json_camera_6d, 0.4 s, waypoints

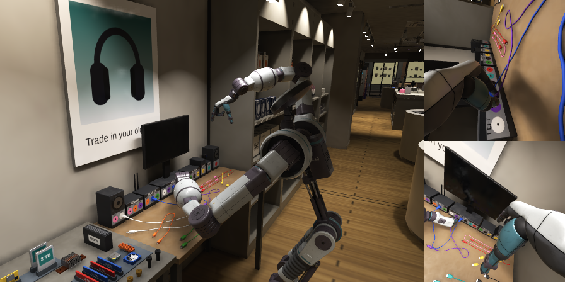R 64 -135 1930, -1 97 24, -86 -13 49, 85, tips 21 -14 152, 22 129 153, 8 55 93. L -240 318 1949, -63 52 58, -49 32 -81, 0, tips 20 -44 153, 24 -71 155, 8 -56 79. Base. Camera 835, 1 -97 -24
{"right": {"position": [0.064, -0.135, 1.930], "rotation": [-0.505, 0.200, -0.839, -0.863, -0.128, 0.489], "gripper": 0.085, "thumb": [0.021, -0.014, 0.152], "index": [0.022, 0.129, 0.153], "middle": [0.008, 0.055, 0.093]}, "left": {"position": [-0.240, 0.318, 1.949], "rotation": [0.608, 0.792, -0.054, -0.489, 0.320, -0.811], "gripper": 0.000, "thumb": [0.020, -0.044, 0.153], "index": [0.024, -0.071, 0.155], "middle": [0.008, -0.056, 0.079]}, "base": [0.000, 0.000, 0.000]}

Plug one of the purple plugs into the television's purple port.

{"right": {"position": [0.064, -0.135, 1.931], "rotation": [-0.505, 0.200, -0.839, -0.863, -0.128, 0.489], "gripper": 0.086, "thumb": [0.021, -0.014, 0.152], "index": [0.022, 0.129, 0.153], "middle": [0.008, 0.054, 0.093]}, "left": {"position": [-0.243, 0.319, 1.948], "rotation": [0.610, 0.791, -0.052, -0.485, 0.321, -0.813], "gripper": 0.000, "thumb": [0.022, -0.054, 0.150], "index": [0.026, -0.061, 0.152], "middle": [0.008, -0.056, 0.079]}, "base": [0.000, 0.000, 0.000]}
